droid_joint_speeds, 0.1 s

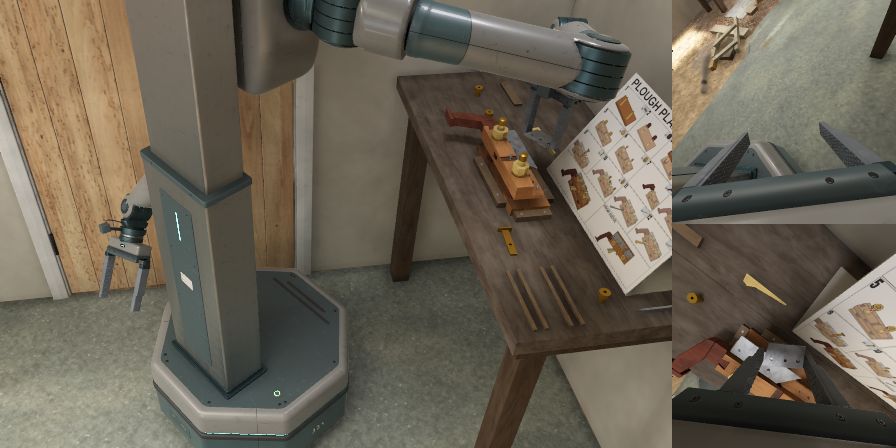R joints 82 63 -100 101 -98 74 46, 565 -429 911, 0 -1 -100, -11 -99 1, 71. L joints -5 -6 127 36 128 42 100, -256 251 392, -56 -31 -77, -17 95 -26, 128. Torso joints 794. Base. Camera -753 -1030 1845, 53 51 -67, 71 -70 3

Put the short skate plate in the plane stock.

[-0.10, 0.36, 0.02, 0.30, -0.10, -0.05, 0.65, 0.52, 0.00, 0.00, 0.00, 0.00, 0.00, 0.00, 0.00, 0.00, 0.000, 0.000, 0.000, 0.00]
